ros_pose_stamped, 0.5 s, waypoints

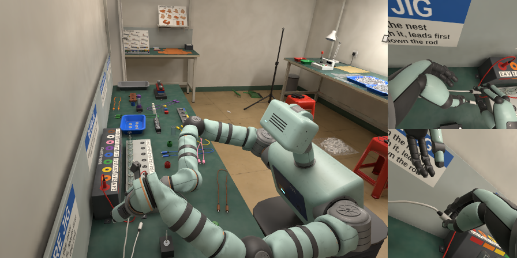R 721 -56 140, 65 7 -76, 74 -26 62, 7, tips 11 29 105, 21 47 106, 5 48 105. L 729 20 202, -23 -74 -63, -86 -15 49, 29, tips 12 -18 105, 20 -61 105, 5 -60 106. Base. Camera 733 609 747, -27 -85 -45, -96 28 5
right_pose: {position: {x: 0.7209, y: -0.0560, z: 0.1398}, orientation: {x: 0.737, y: 0.578, z: 0.296, w: 0.186}}
right_gripper: {position: 0.0068}
right_thumb: {thumb_x: 0.0113, thumb_y: 0.0285, thumb_z: 0.1049}
right_index: {index_x: 0.0206, index_y: 0.0475, index_z: 0.1055}
right_middle: {middle_x: 0.0048, middle_y: 0.0484, middle_z: 0.1052}
left_pose: {position: {x: 0.7295, y: 0.0199, z: 0.2015}, orientation: {x: 0.748, y: -0.507, z: 0.124, w: 0.411}}
left_gripper: {position: 0.0295}
left_thumb: {thumb_x: 0.0122, thumb_y: -0.0184, thumb_z: 0.1048}
left_index: {index_x: 0.0201, index_y: -0.0608, index_z: 0.1053}
left_middle: {middle_x: 0.0051, middle_y: -0.0602, middle_z: 0.1056}
base: {forward: 0.0000, left: 0.0000, turn_left: 0.000}

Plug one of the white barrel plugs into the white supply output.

right_pose: {position: {x: 0.7151, y: -0.0488, z: 0.1626}, orientation: {x: 0.652, y: 0.580, z: 0.415, w: 0.256}}
right_gripper: {position: 0.0000}
right_thumb: {thumb_x: 0.0134, thumb_y: 0.0467, thumb_z: 0.0987}
right_index: {index_x: 0.0188, index_y: 0.0396, index_z: 0.1025}
right_middle: {middle_x: 0.0045, middle_y: 0.0406, middle_z: 0.1016}
left_pose: {position: {x: 0.7299, y: -0.0042, z: 0.1923}, orientation: {x: 0.748, y: -0.507, z: 0.125, w: 0.411}}
left_gripper: {position: 0.0296}
left_thumb: {thumb_x: 0.0123, thumb_y: -0.0183, thumb_z: 0.1048}
left_index: {index_x: 0.0201, index_y: -0.0609, index_z: 0.1052}
left_middle: {middle_x: 0.0051, middle_y: -0.0602, middle_z: 0.1055}
